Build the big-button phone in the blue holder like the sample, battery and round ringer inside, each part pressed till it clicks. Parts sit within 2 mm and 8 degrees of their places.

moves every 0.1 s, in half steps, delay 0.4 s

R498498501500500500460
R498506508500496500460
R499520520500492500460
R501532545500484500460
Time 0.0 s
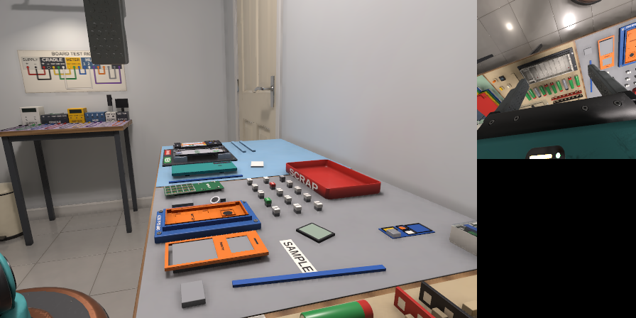C514 R480496279500600500487500599110

R502536573500476500470
R506534597500470500500
R506530613499468498500
R506528620499466498500
R506528623502466499500
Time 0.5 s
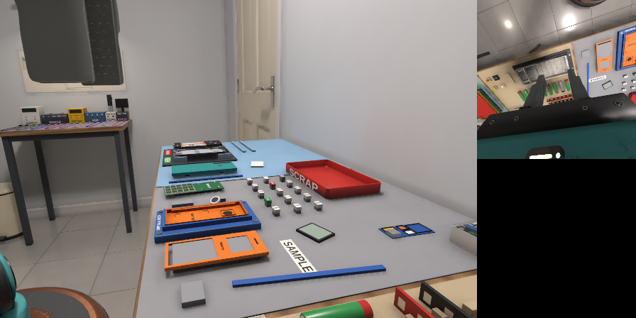C514 R481501285499600500478500598032

R506530623502466499500
R506532620502466499500
R507536617502466499500
R507542617502464499500
R506554608502466499500
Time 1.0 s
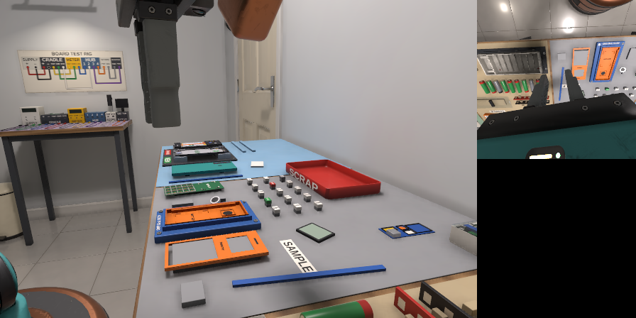C514 R483508311500600499454500589032

R505564599502466499500
R505570573501470502500
R503568548501476502500
R500552522502484499500
R498532508502492499500
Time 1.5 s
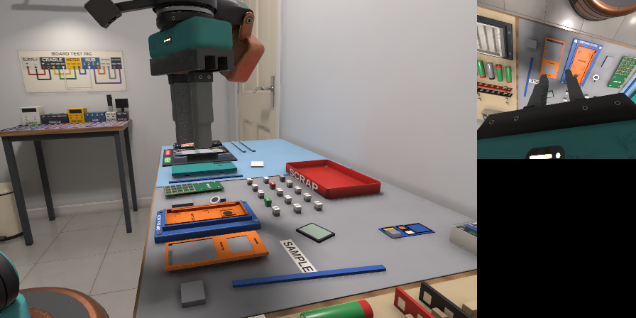C514 R484519336500600499432501573032

R498512501
hold
hold
hold
hold
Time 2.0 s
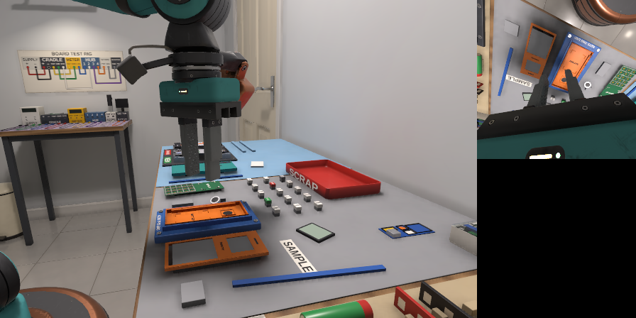C514 R485530342500600500423500564032

R498498501
R497496502
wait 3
R498500501502500499500
R498508511505498497500
R499518524511496491500
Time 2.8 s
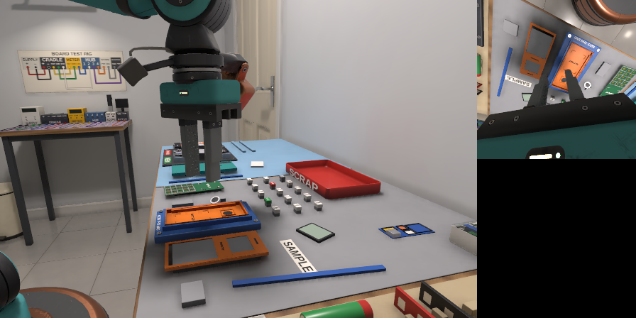C514 R485530343500600500423500564032

R498524549517494486500
R498524570524494482500
R497526588527492480500
R497526595531492478500
R497534595532490477500
R496540586532490477500
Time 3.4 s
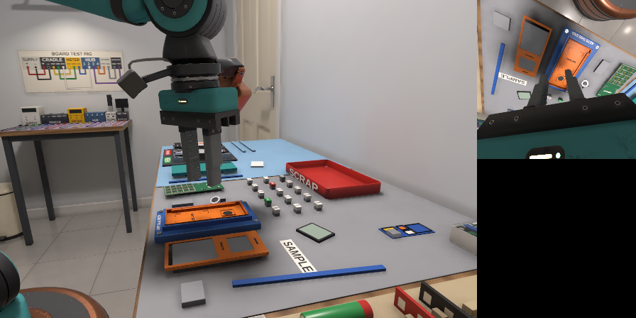C514 R485533348505600507422500562032

R498544563526492478500
R497544540520496482500
R499534520512498490500
R498520508
hold
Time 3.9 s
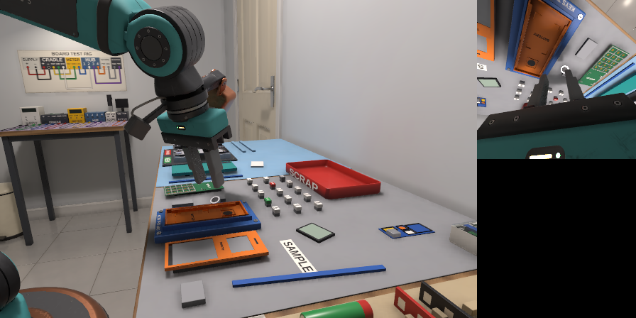C514 R485541368520593531417499556032

hold
R497498499
hold
hold
R502508503500506500500
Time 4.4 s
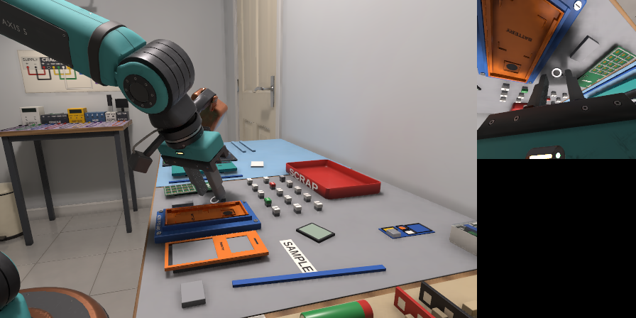C514 R484547372525589538417500555032

R505516508500510500500
R505520511498510501500
R503516508
R501508504
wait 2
R498498501500500500485
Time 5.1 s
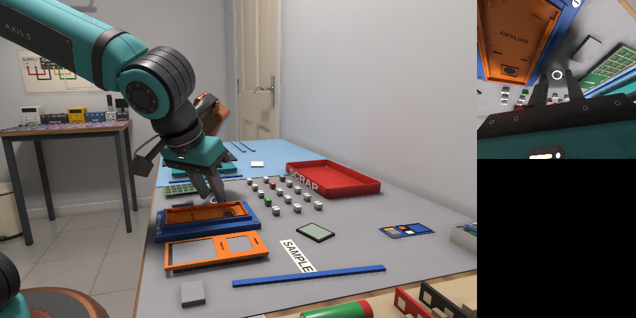C514 R485550373526590536419500559032

hold
hold
hold
hold
hold
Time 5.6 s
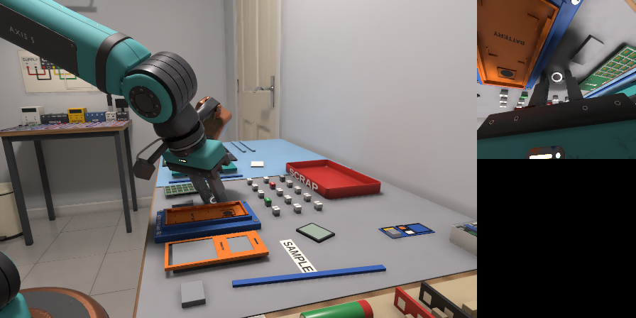C514 R486551373526590536420500559019

R497478499
R499458498501502502500
R503450486496516512500
R509460470489532524500
R519476452482550535500
R523486440477560539500
R524494434473564539500
R522500435472564535500
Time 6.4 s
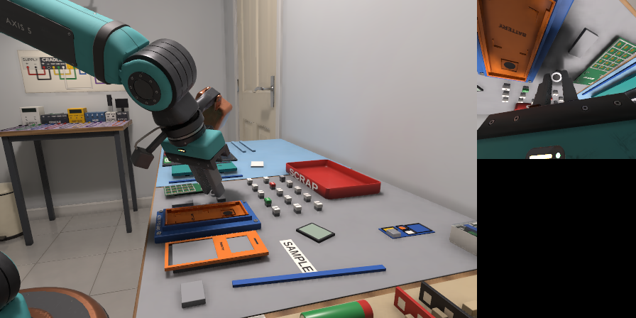C514 R486545372525591533423498564019

R518508448475556528500
R513512461477544520500
R506510480486526511500
hold
hold
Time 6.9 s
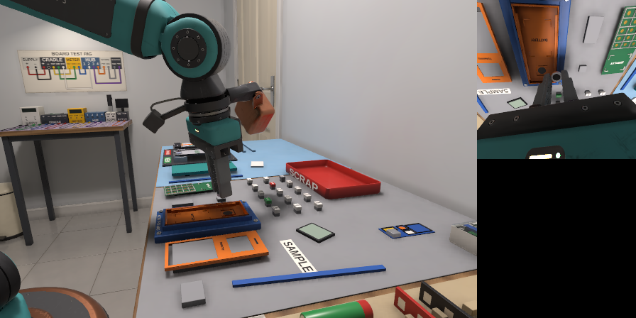C514 R491543359507599509461495592019

R497498499
hold
R498500501
R498508501
R498516501
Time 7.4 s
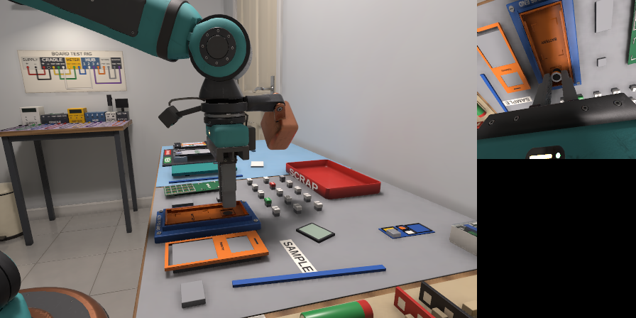C514 R493545355500600500476500597019

R497518499
R497514499
hold
R498502501500500500506
hold
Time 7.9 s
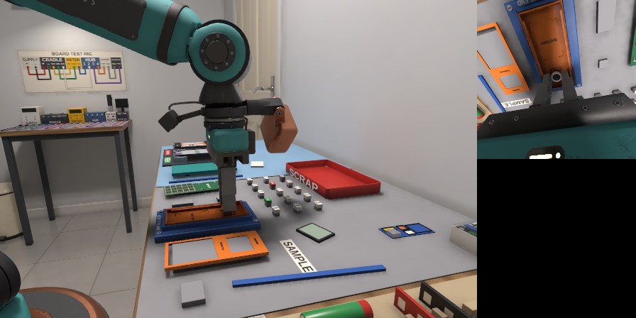C514 R493547355500600500476500597019

hold
hold
hold
hold
R497490499
